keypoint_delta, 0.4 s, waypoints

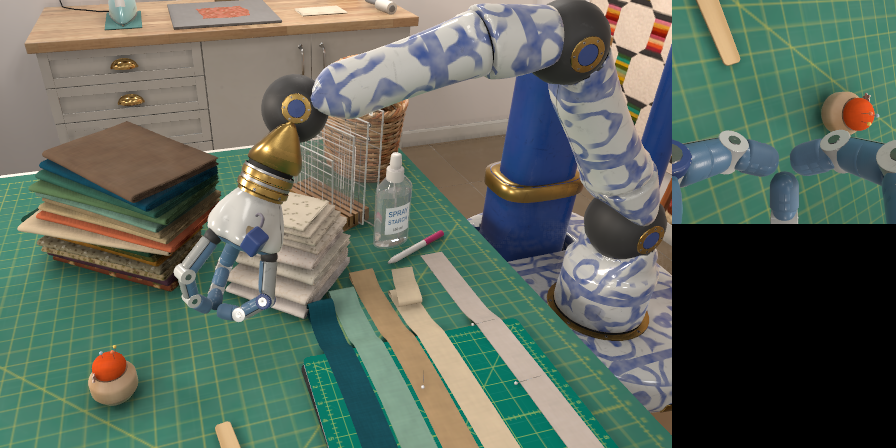R -141 442 505, -39 84 -38, -88 -22 42, 10, tips 0 -13 132, 11 7 133, -11 7 133. Camera 545, 0 54 84, 100 -1 0

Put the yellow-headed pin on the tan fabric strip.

R433506520469469471479467469t500500500i500500500m501500500
